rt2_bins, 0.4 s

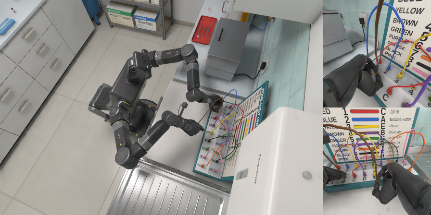R 584 -131 139, 26 53 -81, 91 -41 3, 2, tips 17 34 106, 19 57 108, 7 45 62, -10 44 56, -22 42 50. L 671 28 101, 53 -26 -81, -47 -88 -3, 2, tips 20 -34 107, 18 -57 108, 7 -45 63, -10 -43 56, -22 -42 51. Base. Camera 593 -551 1222, -21 38 -90, 93 36 -7

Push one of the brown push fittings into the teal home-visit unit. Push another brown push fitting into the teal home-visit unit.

0 128 128 128 128 128 128 254 128 128 128 128 128 128 128 128 128 128 128 128 128 128 128 129 127 128 129 127 129 254 126 137 136 126 121 135 128 127 126 128 127 127 128 128 128 128 128 128
